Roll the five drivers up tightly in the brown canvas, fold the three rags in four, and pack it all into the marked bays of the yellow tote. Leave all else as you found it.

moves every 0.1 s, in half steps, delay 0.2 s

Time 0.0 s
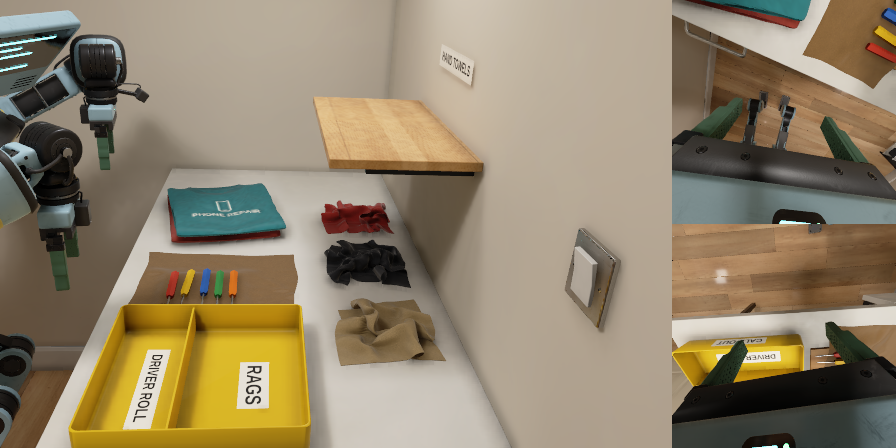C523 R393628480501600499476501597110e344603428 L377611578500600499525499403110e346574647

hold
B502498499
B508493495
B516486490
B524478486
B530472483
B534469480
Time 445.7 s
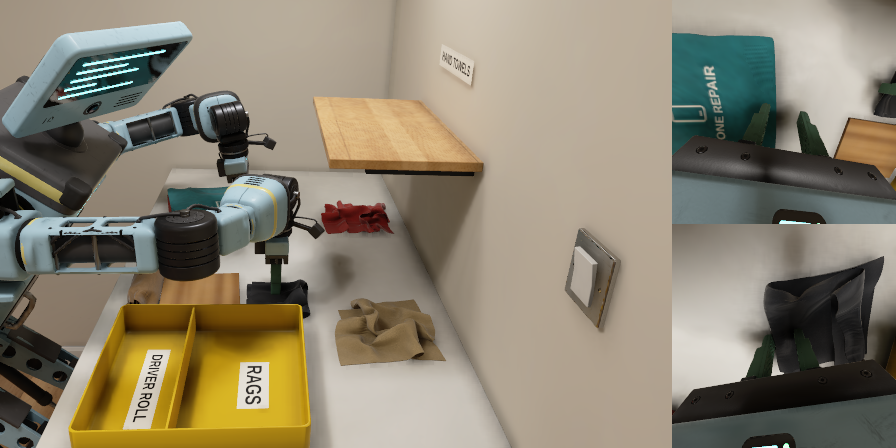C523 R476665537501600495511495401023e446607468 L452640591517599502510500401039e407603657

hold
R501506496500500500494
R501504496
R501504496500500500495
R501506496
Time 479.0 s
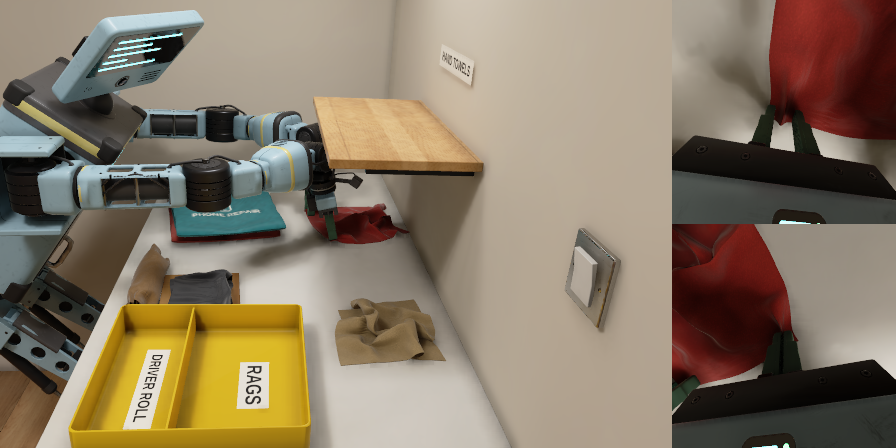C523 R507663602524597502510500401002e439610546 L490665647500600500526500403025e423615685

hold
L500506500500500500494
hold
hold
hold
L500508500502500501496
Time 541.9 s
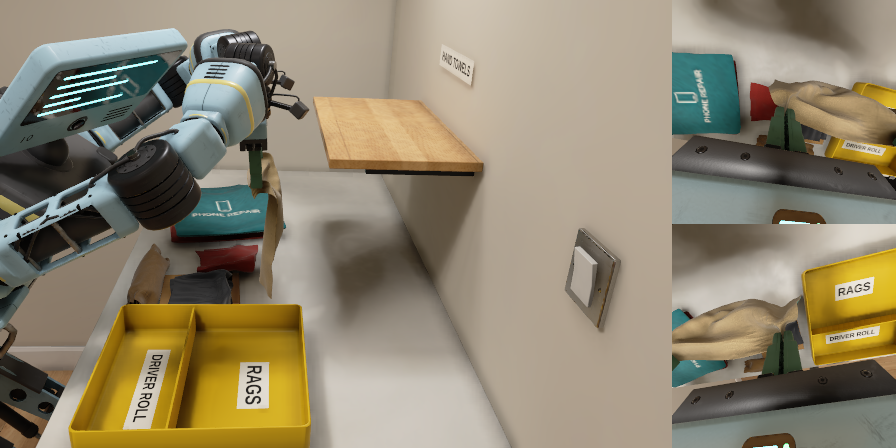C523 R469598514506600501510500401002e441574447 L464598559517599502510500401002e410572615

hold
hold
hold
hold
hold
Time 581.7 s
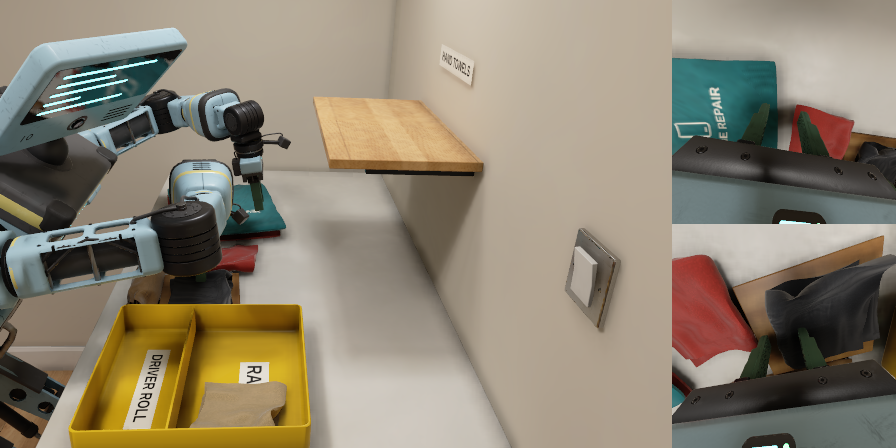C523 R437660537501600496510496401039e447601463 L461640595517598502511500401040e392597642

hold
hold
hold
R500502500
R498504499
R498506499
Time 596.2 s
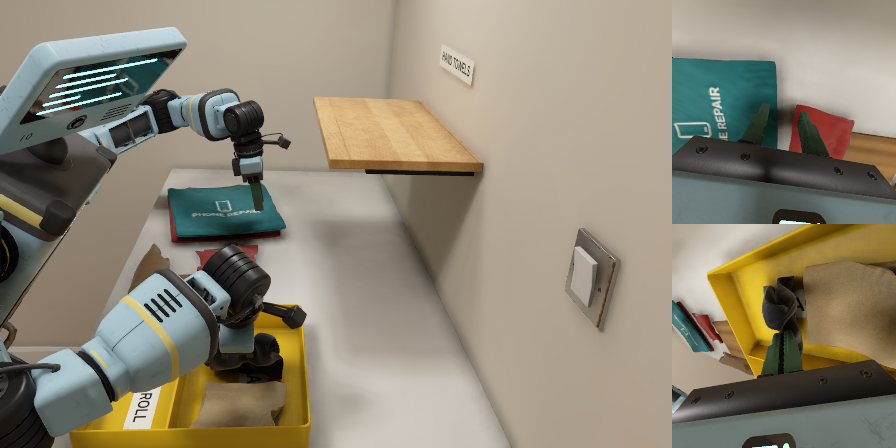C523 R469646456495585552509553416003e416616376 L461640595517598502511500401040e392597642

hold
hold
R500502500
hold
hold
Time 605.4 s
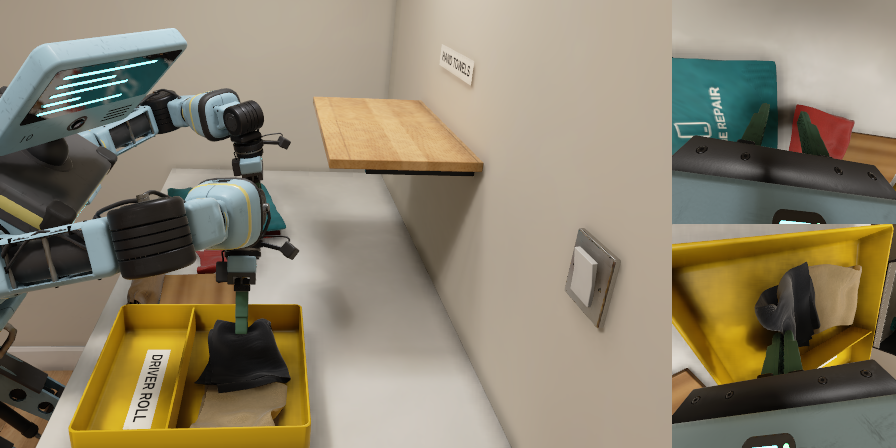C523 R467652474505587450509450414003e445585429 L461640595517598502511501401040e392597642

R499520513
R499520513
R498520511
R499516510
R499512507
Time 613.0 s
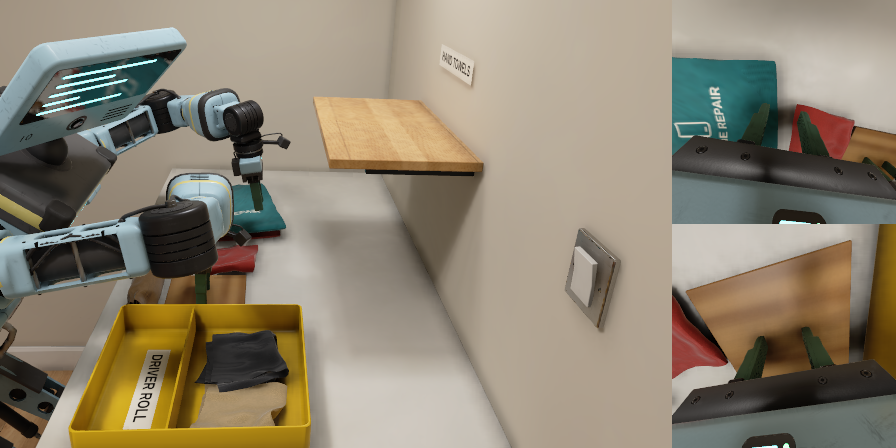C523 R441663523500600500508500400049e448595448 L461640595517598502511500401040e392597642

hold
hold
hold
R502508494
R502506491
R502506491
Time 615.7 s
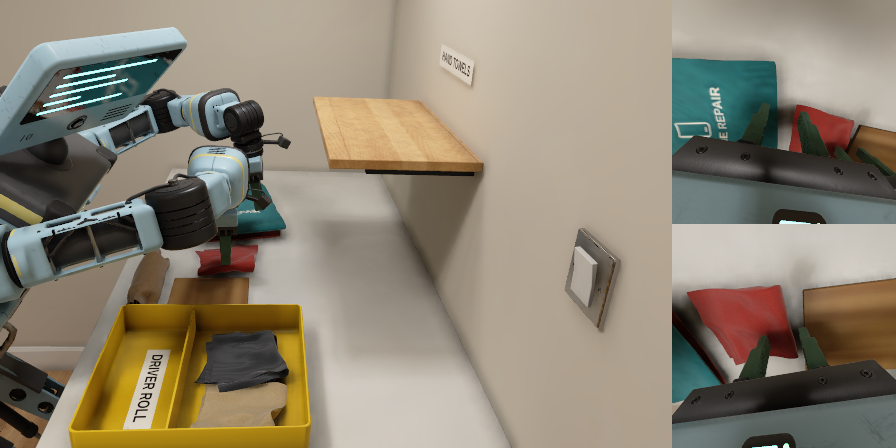C523 R447656552499600504521504402041e443596473 L461640595517598502511500401040e392597642

R500504503
R499510507
R498518509
R498522506
R500526503
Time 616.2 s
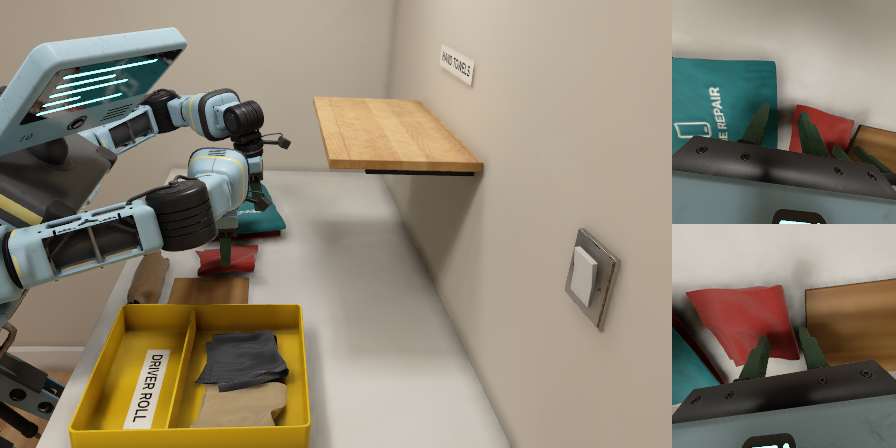C523 R447657553499600505520505402041e443596473 L461640595517598502511501401040e392597642

R499526502
R499522502
R500514500
R501508498
hold
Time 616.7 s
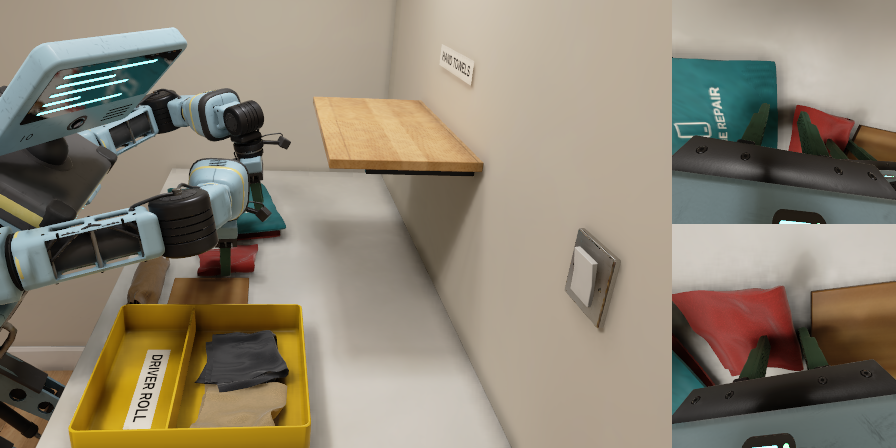C523 R447664554499600505520505402041e444600475 L461640595517598502511500401040e392597642

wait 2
R499500502
R499502502
R499504502
R499506502
R500506500
R500506500
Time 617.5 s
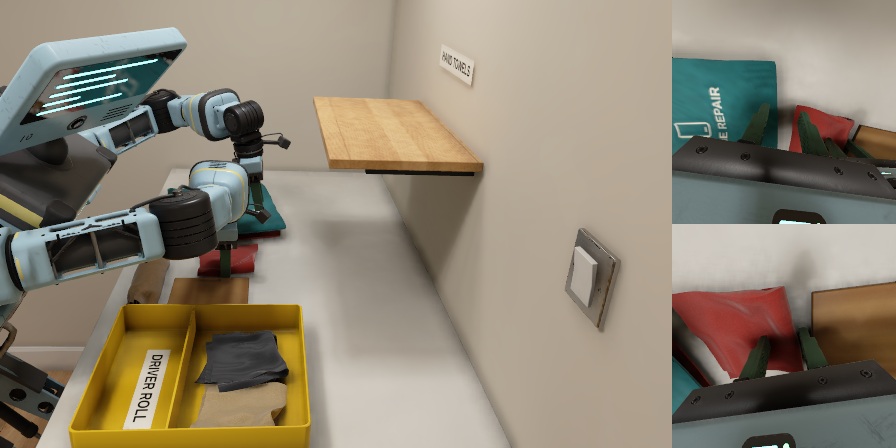C523 R447665554499600505520505402041e444601475 L461640595517598502511500401040e392597642

hold
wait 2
R500504500498500499493
R499504502
R500504503500500500493
R500504503
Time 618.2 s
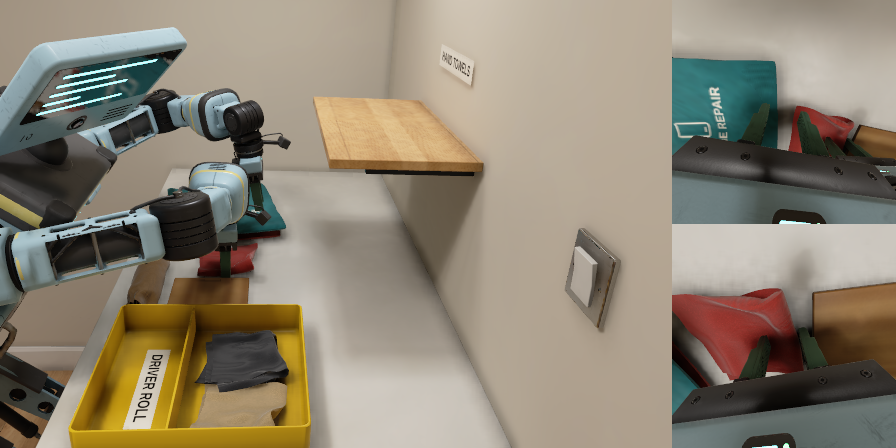C523 R447665554500600505520505402035e444601475 L461640595517598502511501401040e392597642

R499504502500500500494
R500504503
R500504503497500500495
hold
R500506503500500500493
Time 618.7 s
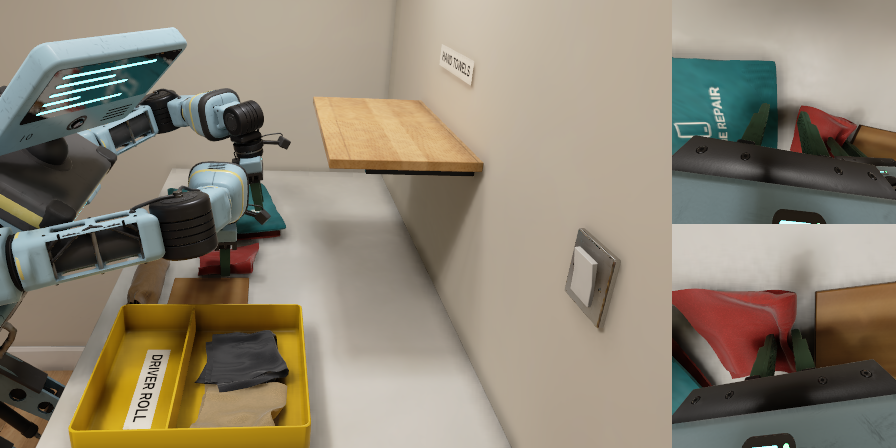C523 R446665555500600505520505402022e444602475 L461640595517598502511501401040e392597642

R500504503
R500504503500500500495
R499504504
R499506504500500500495e500512503
R500504503500500500495
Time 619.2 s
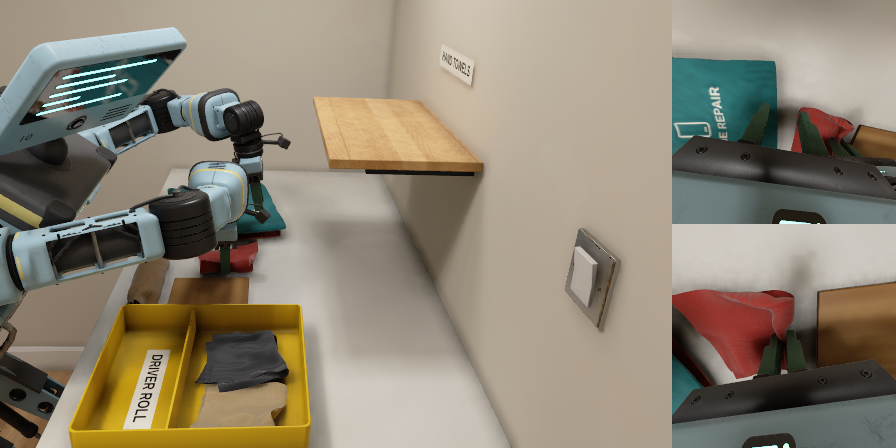C523 R446665555500600505520505402009e443602476 L461640595517598502511501401040e392597642

R499504502
hold
hold
R500502500499500502490
R500500500
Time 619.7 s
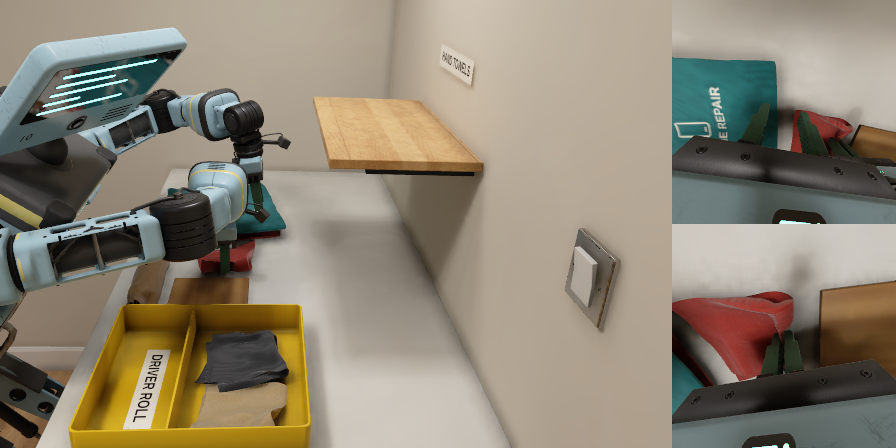C523 R446665556500600505520505402004e443603477 L461640595517598502511501401040e392597642

hold
hold
hold
R500502503e502520501
Re503534500
R500502500e504544495
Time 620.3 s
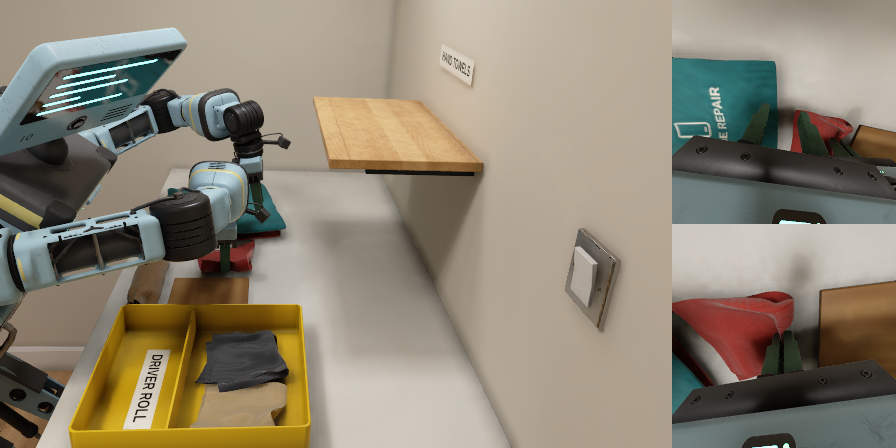C523 R446665556500600504520504402003e443603477 L461640595517598502511501401040e392597642

Re503548497
Re500546500
R500496500
R502490501498500499500
R500482503
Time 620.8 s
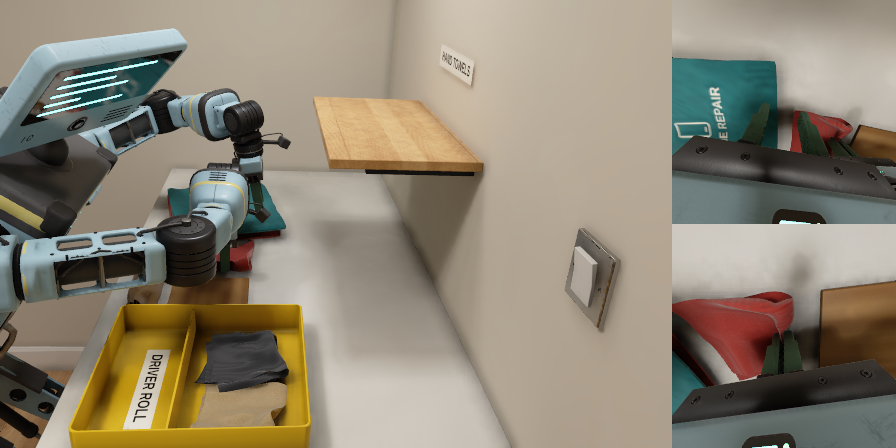C523 R446665556499600504520505402003e444613477 L461640595517598502511500401040e392597642

R500476503
R502474501e499494504
R500476500498500499500e498502506
R500476500497500500500e496500507
R500476500497500500500e496496507
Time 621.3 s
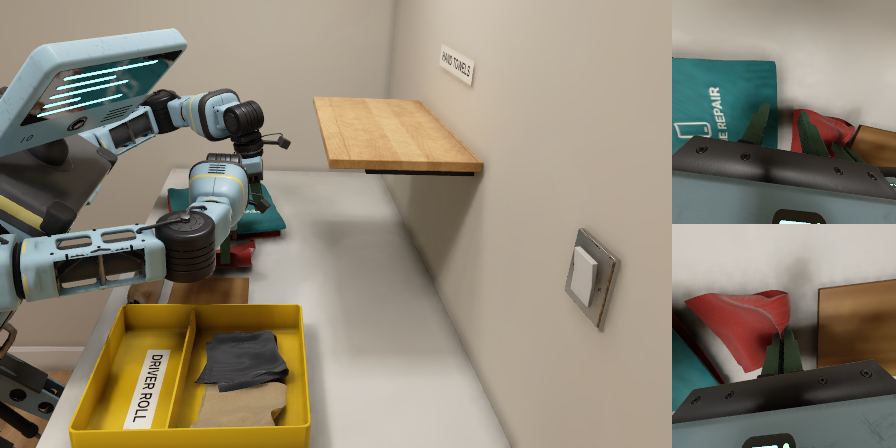C523 R446659557500600504520504402003e443612478 L461640595517598502511501401040e392597642

R501484498e498500509
R501494498498500499500
hold
hold
R504494493500502500500
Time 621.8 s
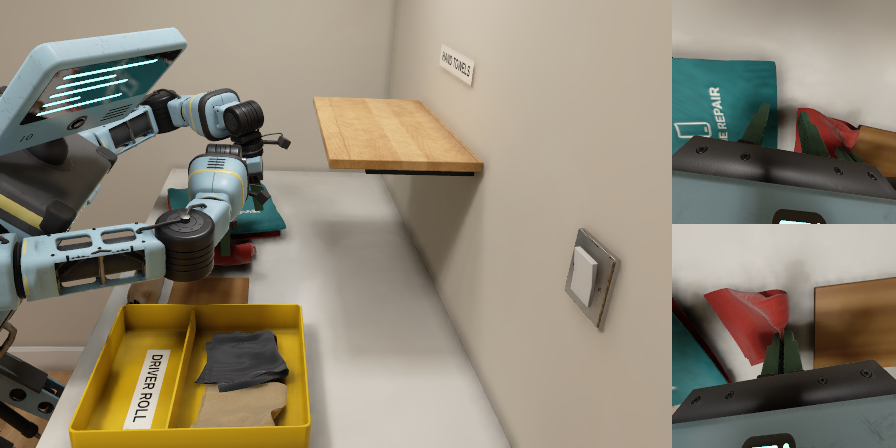C523 R446655557500600502520502402003e442612479 L461640595517598502511500401040e392597642

R506484484
R511474475502504501500
R514468469502504501500
R516464469502504501500
R515462471e508468473
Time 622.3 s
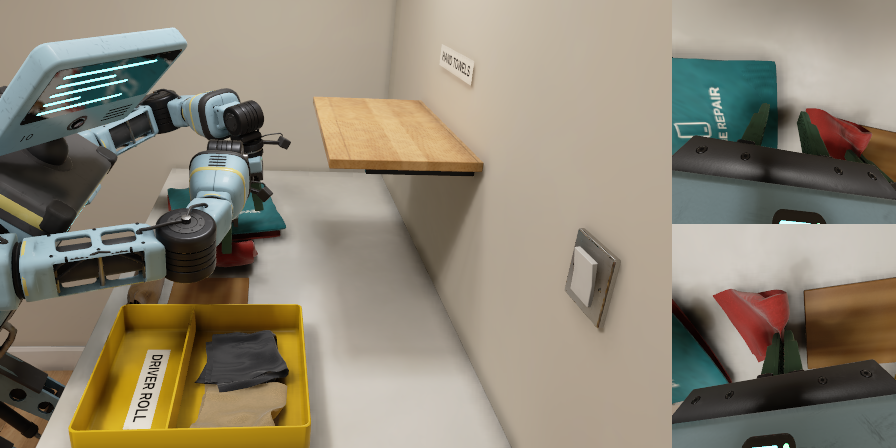C523 R448651553500600503518503402003e444611476 L461640595517598502511500401040e392597642

R514460472500504500500e507456471
R511458472e505462470
R511458472502502501500
R511456475502502501500
R511458475e501466477
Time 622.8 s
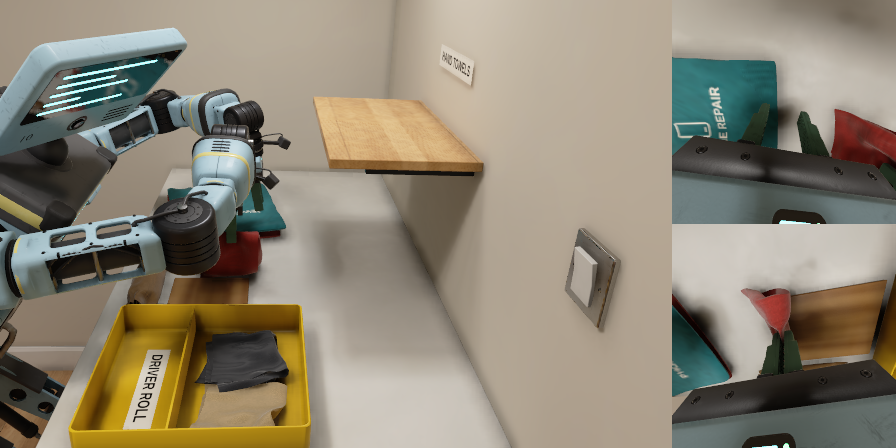C523 R452640545500600504516504401003e446603468 L461640595517598502511500401040e392597642

R512460474500504500500e498454475
R512460471e498462472
R512458471502502501500
R511464470502502501500
R512462468e498474469
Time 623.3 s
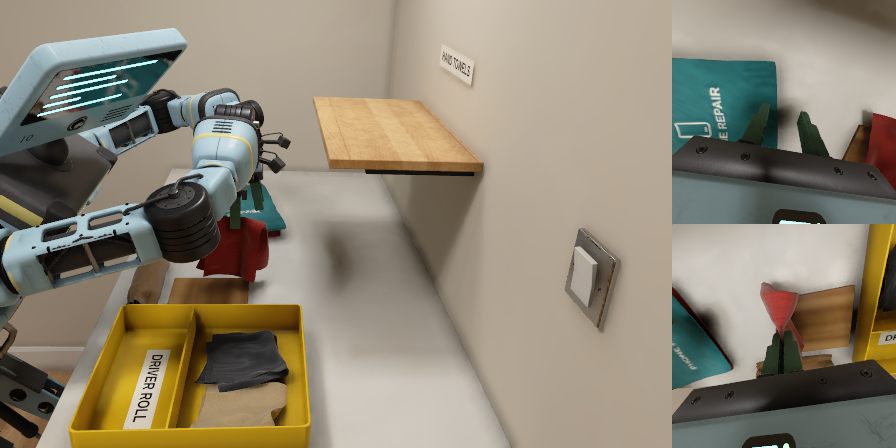C523 R455629538500600505513505401003e447594461 L461641595517598502511500401040e392597642

R511464467500502500500e494460468
R511462467500504500500
R512464465
R512466465500502500500
R509472471e496484475
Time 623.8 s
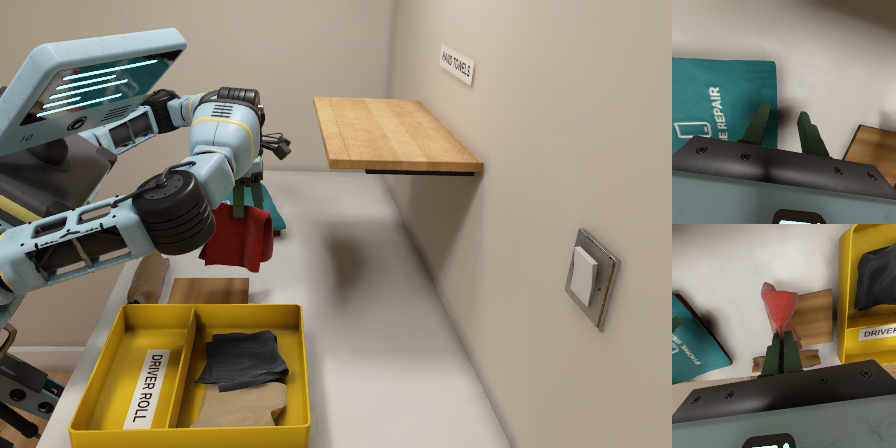C523 R458619529499600506511506401003e446587454 L461640595517598502511500401040e392597642

R504482480e493480478
R504490490500502500500
hold
hold
hold
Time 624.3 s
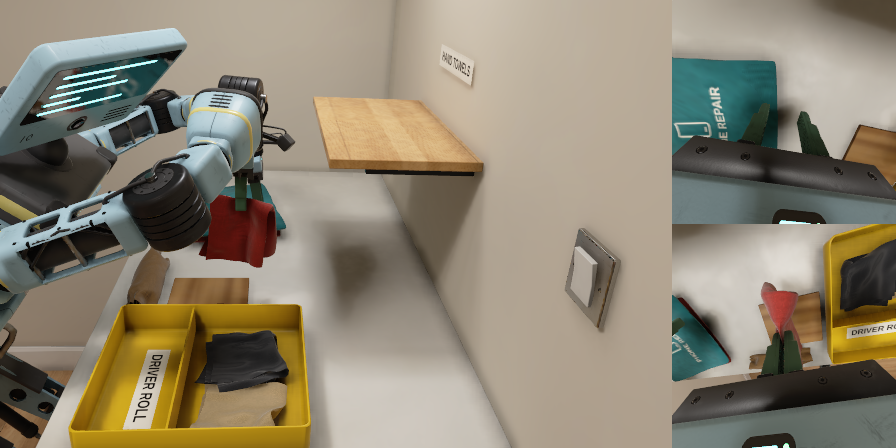C523 R460613523499600506510506401003e445583448 L461640595517598502511500401040e392597642

hold
hold
hold
hold
hold
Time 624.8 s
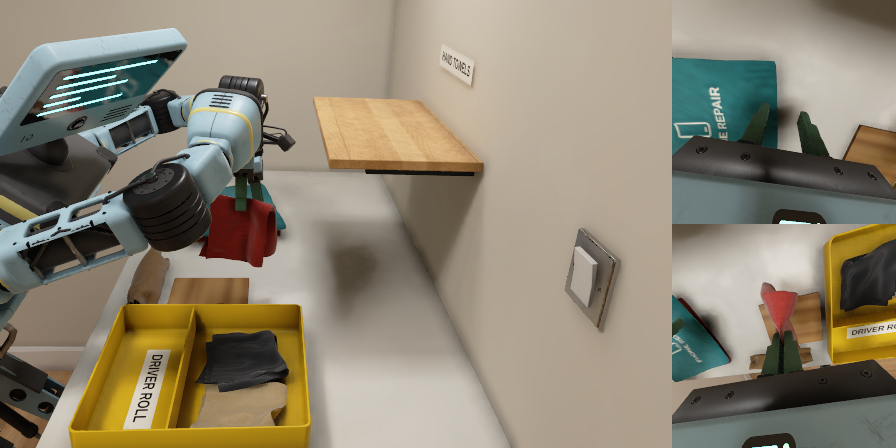C523 R460613523499600506510506401003e445583448 L461640595517598502511500401040e392597642

hold
hold
hold
R502500489503500500500
R504500477506500500500
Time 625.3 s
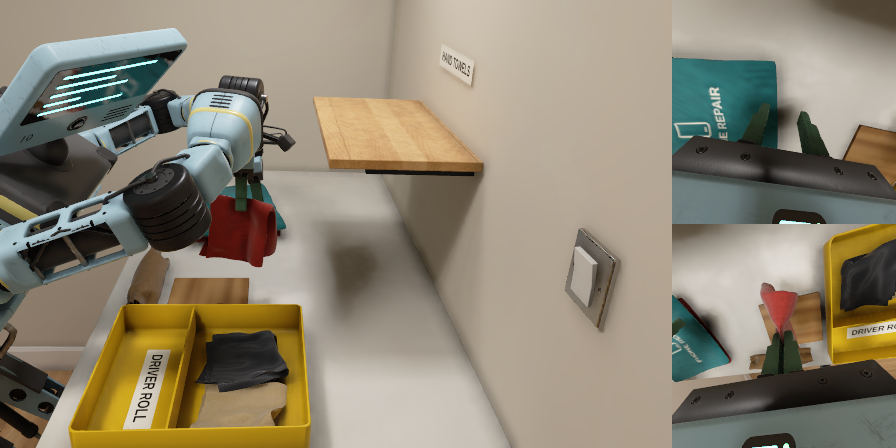C523 R460613523499600506510506401003e445583448 L461640595517598502511500401040e392597642

R507500461507500501500
R508500454507500501500
R509500450507500501500
R509500450507500501500e496512441
R509500450509500502500e493510441
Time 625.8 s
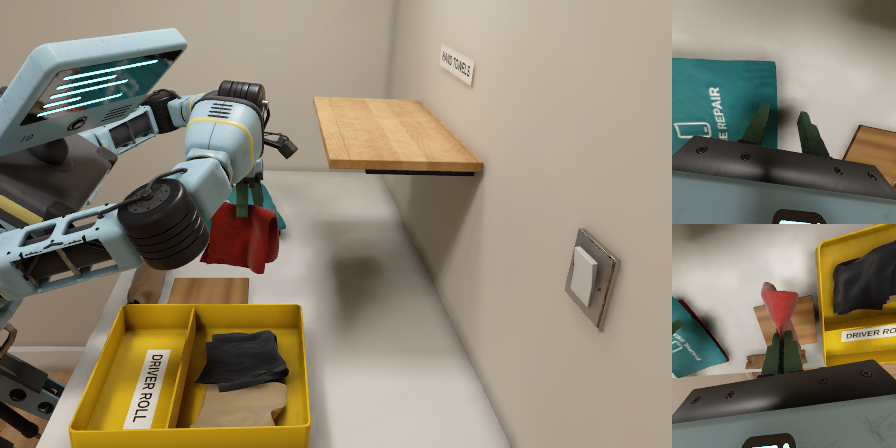C523 R462613515499599512510512401003e446585439 L461640595517598502510500401040e392597642

R509500447507500501500
R509500450507498501500
R509500450508498499500
R509502450510500501500
R511502448510502501500
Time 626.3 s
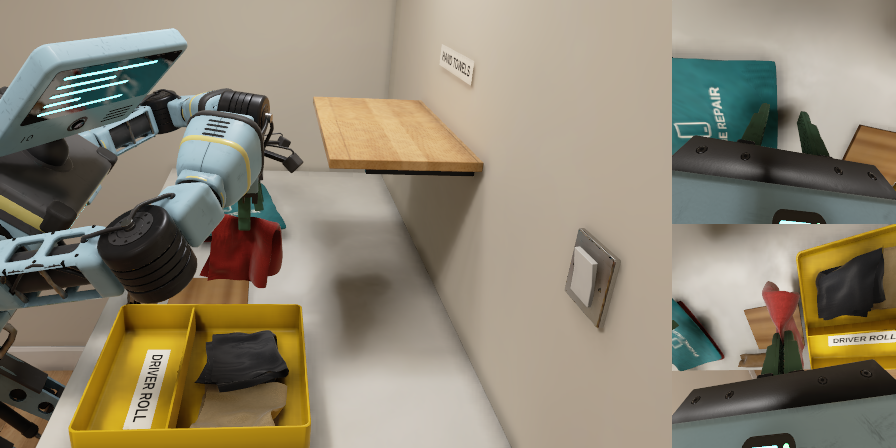C523 R465614501498598519511519402003e445589424 L461640595517598502511500401040e392597642

R509502447510500501500e481516443
R509504447511500502500e478514443
R511506448511500502500
R509510450510500501500
R509514457510500501500
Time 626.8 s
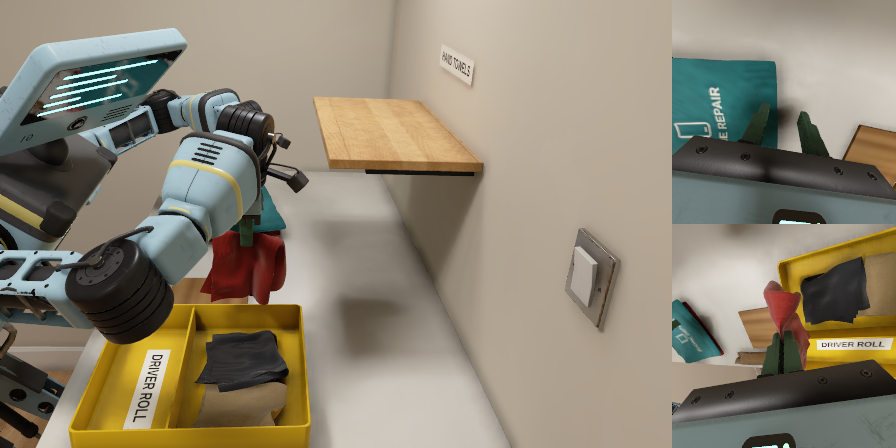C523 R468614486497596529510529405003e441594409 L461640595517598502511500401040e392597642

R506516463511500502500
R505526470511500502500
R504538474511500502500
R503538481510500501500
R502530486507500501500
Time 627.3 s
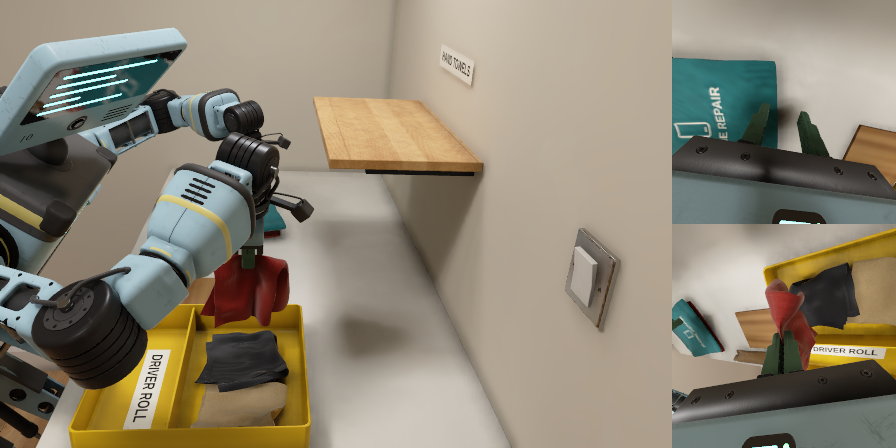C523 R470620476496592538510539408003e435601397 L461640595517598502511500401040e392597642

R501516493
hold
R500500503501500498500
hold
hold
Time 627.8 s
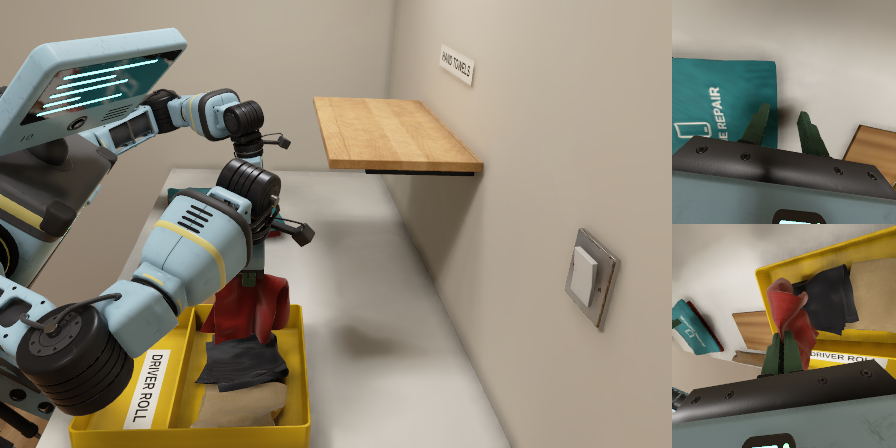C523 R470625473495591542510542410003e432607392 L461640595517598502511500401040e392597642

hold
hold
hold
hold
R500504494502502501500
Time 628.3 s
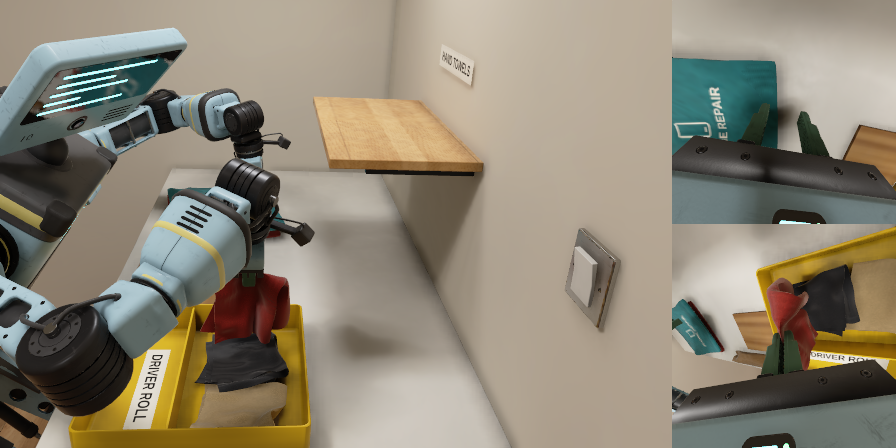C523 R470625474496590543510543410003e432607392 L461640595517598502511500401040e392597642

R499508492
R501514487504500501500
R502518483507500501500
R502520480507500501500
R500518479506502500500
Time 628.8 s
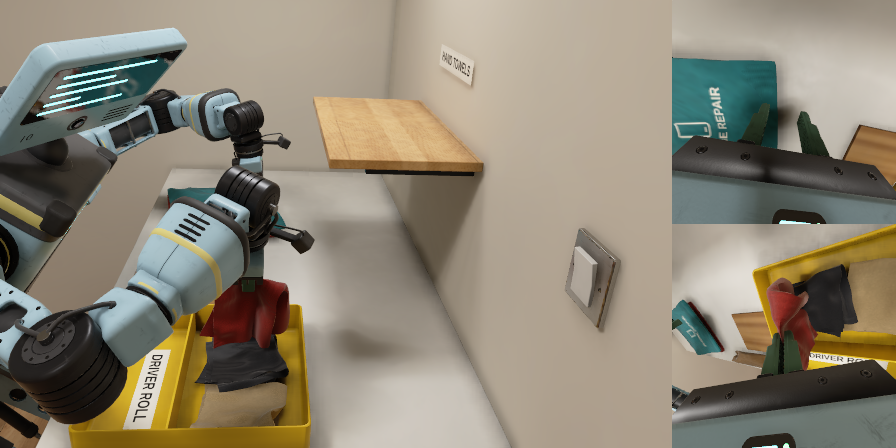C523 R470628472495589545509545411003e431608390 L461640595517598502510500401040e392597642

R501516477e483502483
R503514476503500500500
R503514479
R501516477504500501500
R501516477
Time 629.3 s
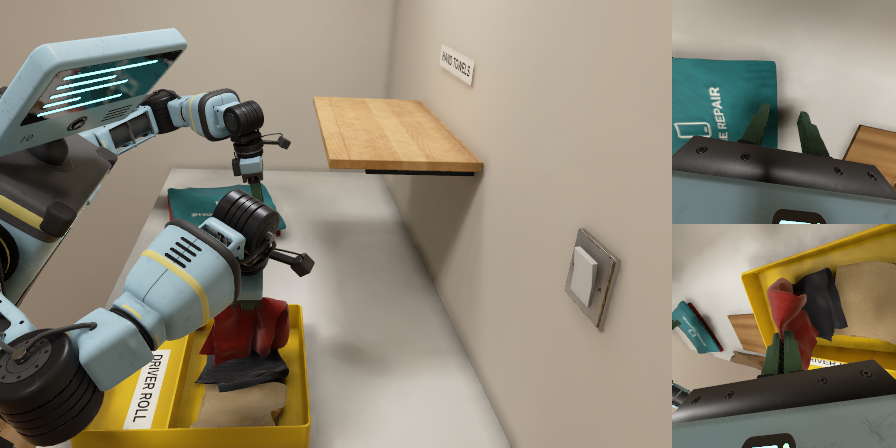C523 R471632465495588548509548413003e426611385 L461640595517598502511500401040e392597642

R501516477503500500500
R502518480
R502520480
R503520481502500501500
R503520481
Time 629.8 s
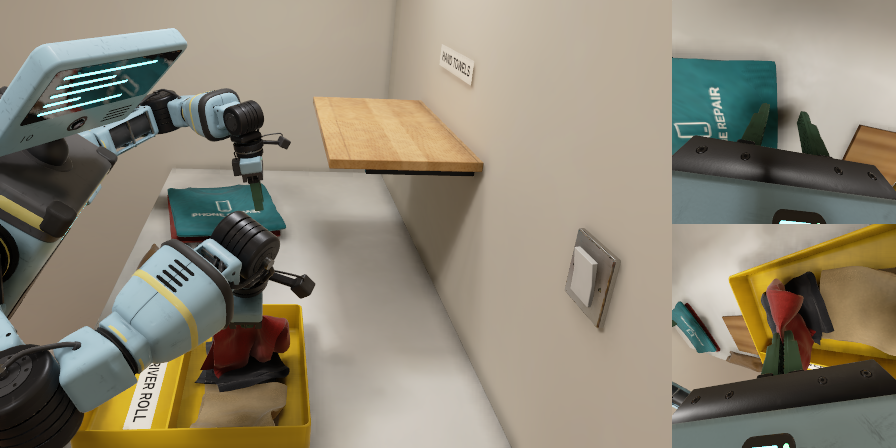C523 R471637460495586550509550414003e422613381 L461640595517598502511500401040e392597642

R502522483
R502522483501500498500
R502518486
R501512490
hold
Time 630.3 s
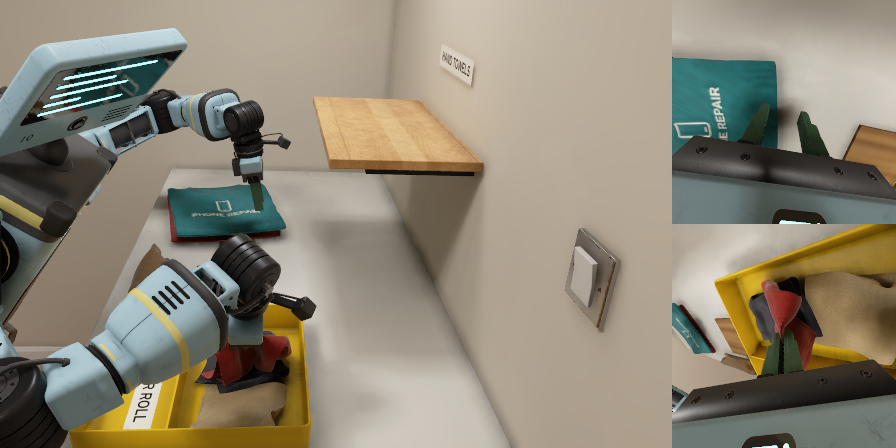C523 R472643455495586551509551414003e419616378 L461640595517598502511500401040e392597642

R498502499
hold
hold
R502500501502500501500
R500500500
R501500496501498498500
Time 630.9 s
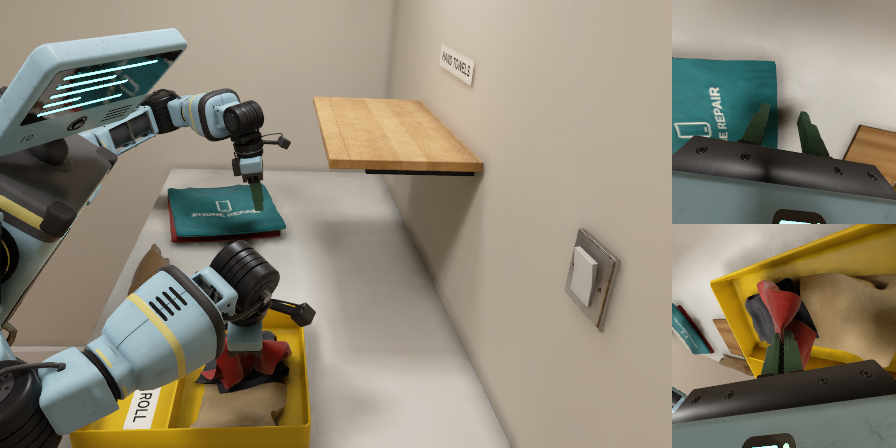C523 R472644454495586551509551414003e418616377 L461640595517598502511500401040e392597642

R502498491500496497500
R501496487500494497500
R500496484501494496500
R502498480501492496500
R502500480501492496500
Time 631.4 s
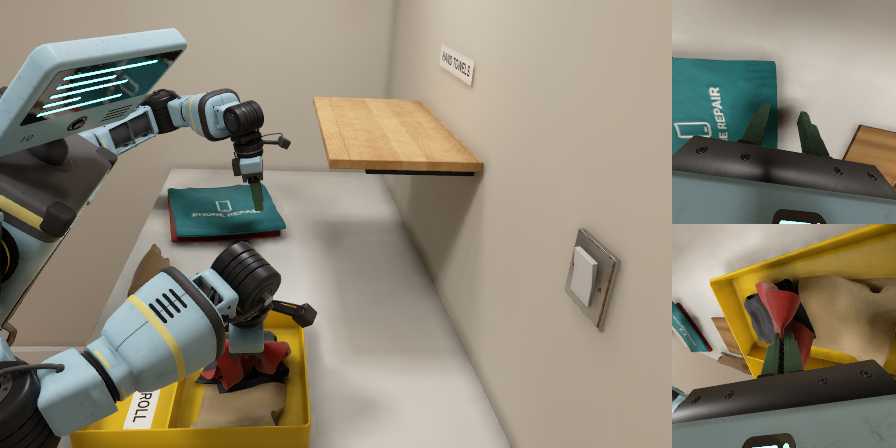C523 R472643452494586551512551415003e417616377 L461640595517598502511500401040e392597642

R502504483501492496500
R500506484501492496500
R500506484501494496500e488496492
R499504489500496497500e490496494
R500502494e497496497
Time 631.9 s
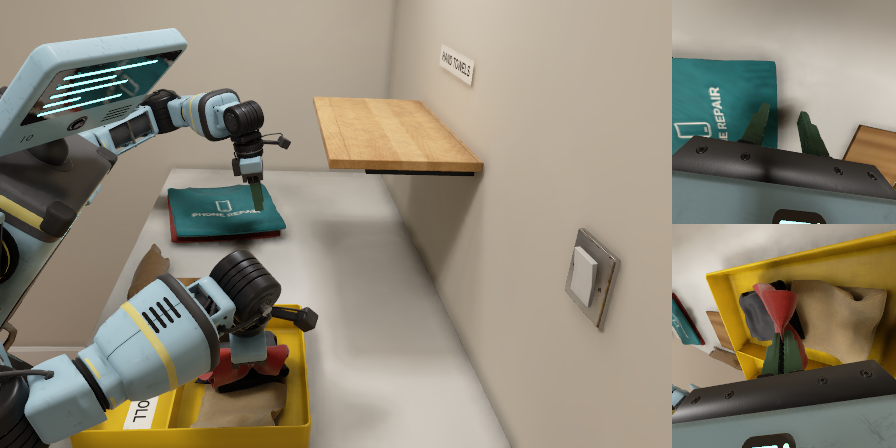C523 R473644447494586552520552417003e415617376 L461640595517598502511500401040e392597642

hold
hold
hold
hold
hold
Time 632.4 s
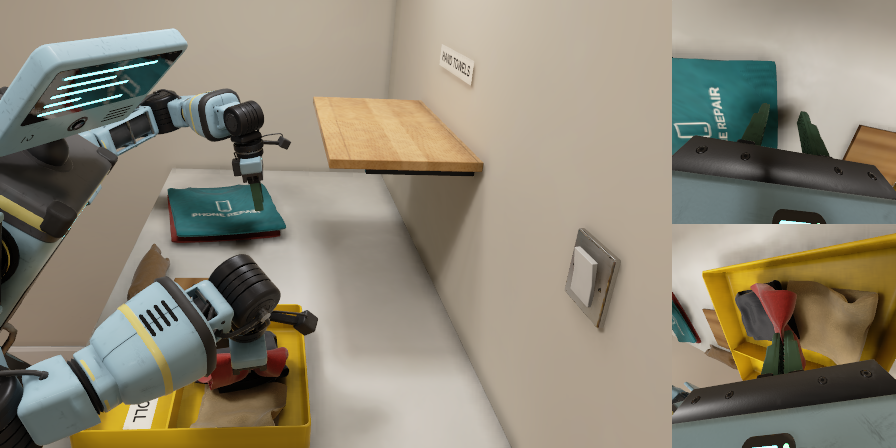C523 R473645446494586551522551417003e414616375 L461640595517598502511501401040e392597642

R501504498
R501510496
R501516493501500498500
R501518493
R501520493
R502522491
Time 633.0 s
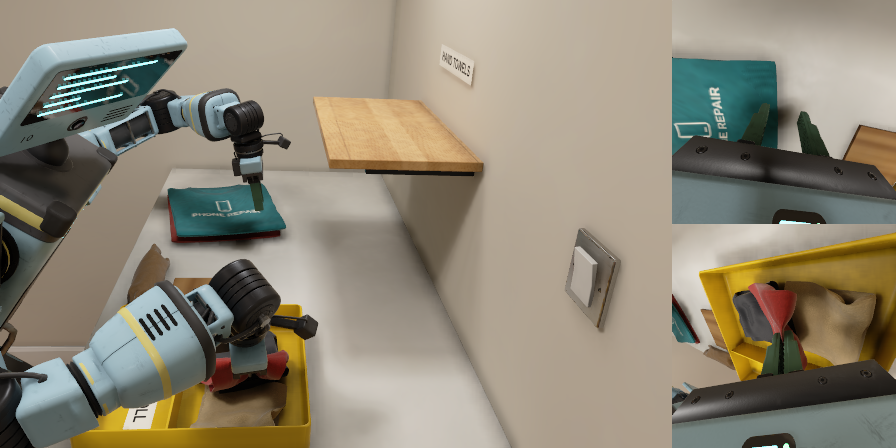C523 R473647445495586551522551417003e413616374 L461640595517598502511500401040e392597642

R502522491
R501520493
R501520493498498499500
R501520493
R500516494497500500500
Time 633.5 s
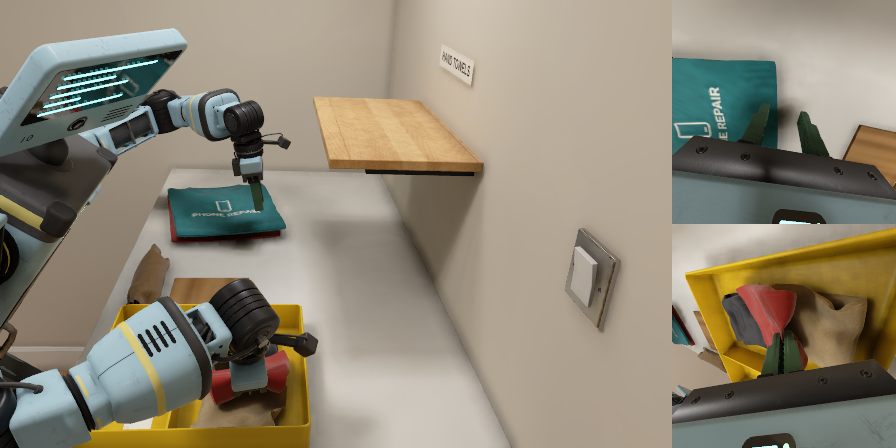C523 R473652443495586552522551417003e412618373 L461640595517598502511500401040e392597642

R500512497
R500508500
hold
R500500500
hold
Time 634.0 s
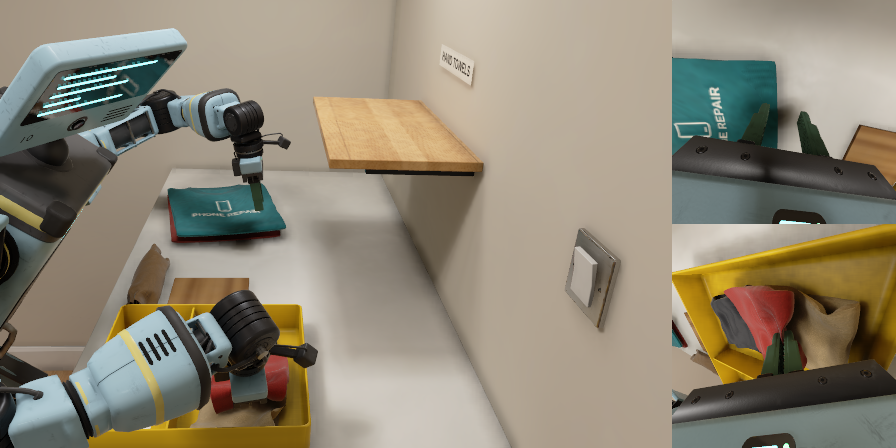C523 R473656442495586550523550416003e411619373 L461640595517598502511500401040e392597642

hold
R500500497500500500510
R500502497500500500515
R501502496
R501502496
hold
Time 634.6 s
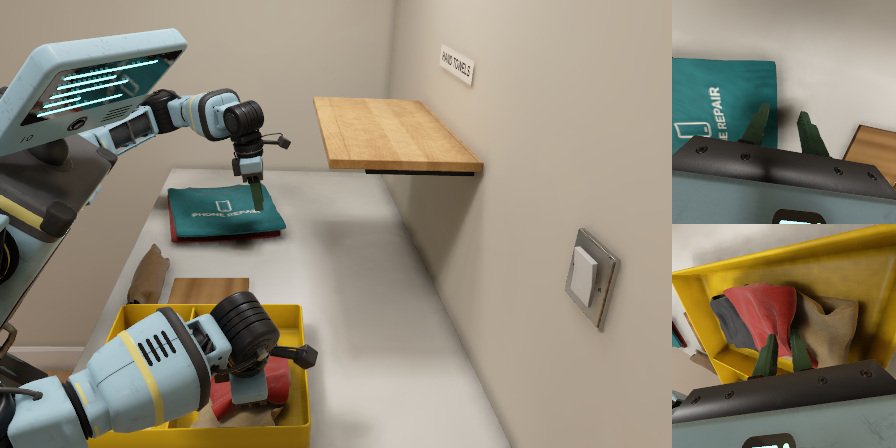C523 R473656441495586550523550416018e411619373 L461640595517598502511500401040e392597642

hold
hold
R500494494
R499486489497502500500
R500476484494502500500
R500470484493500499503
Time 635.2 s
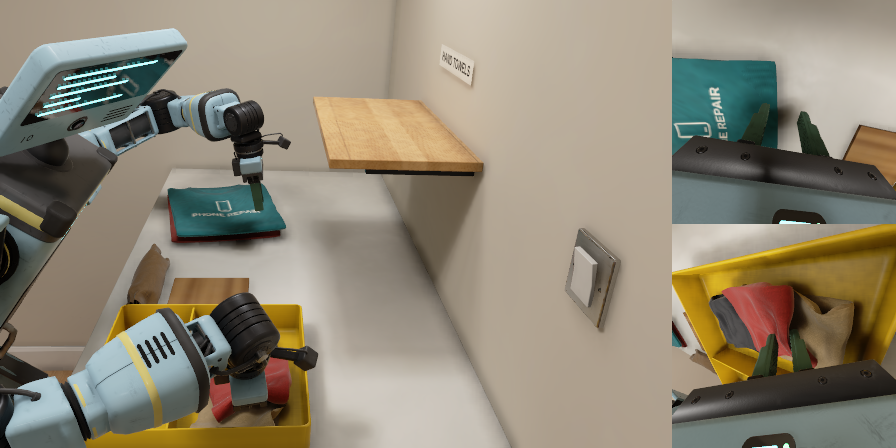C523 R473656440495587550523550416018e411619373 L461640595517598502511500401040e392597642

R502466483489502501500
R500466482486504501500
R499466483486502501500
R499468486486502501500
R501472490487502499500
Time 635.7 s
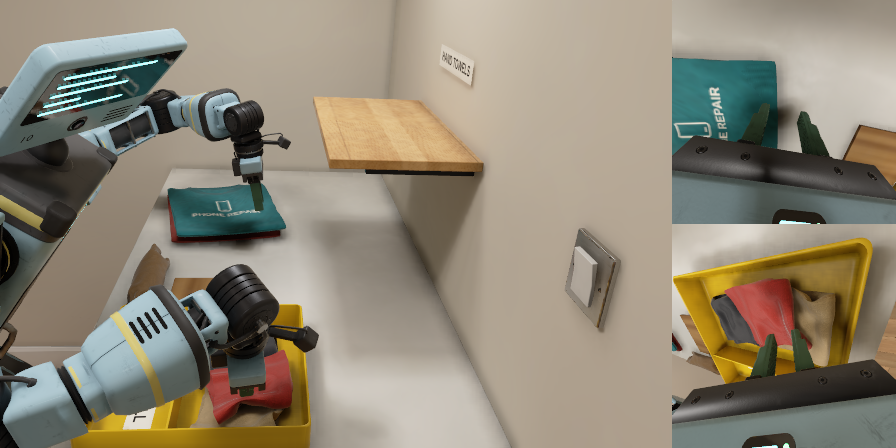C523 R473647435496591541521541411021e412616373 L461640595517598502511501401040e392597642

R501480493490502499500e507484504
R498490496
R498496499
hold
hold
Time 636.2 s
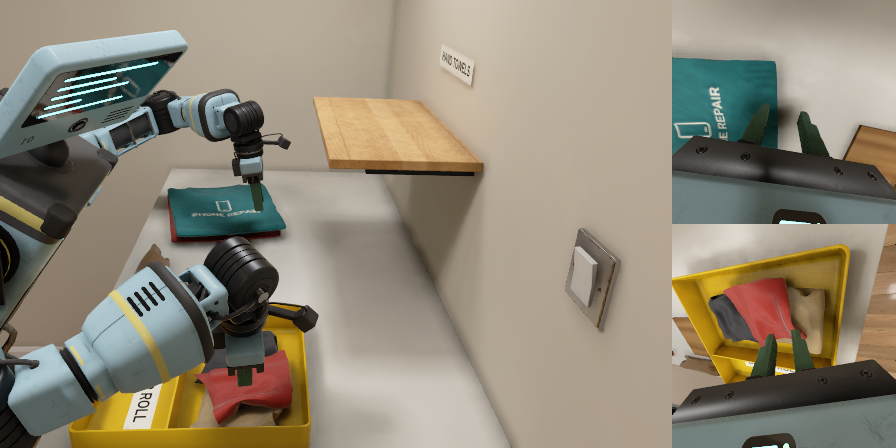C523 R473642433497594534519534408021e413613374 L461640595517598502511501401040e392598642

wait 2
B496499500
B486494500
B472488500
B459483501
B451480501
B449479501
